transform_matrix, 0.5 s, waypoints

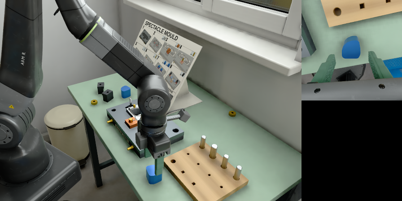R 249 -356 68, 0 0 -100, -52 -86 0, 61. Camera -166 -630 611, 69 47 -56, 56 -83 0
matrix: 0.856 -0.518 -0.002 0.249 -0.518 -0.856 -0.001 -0.356 -0.001 0.002 -1.000 0.068; gripper: 0.061

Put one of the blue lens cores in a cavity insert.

matrix: 0.846 -0.534 0.001 0.250 -0.534 -0.846 0.003 -0.355 -0.001 -0.003 -1.000 0.033
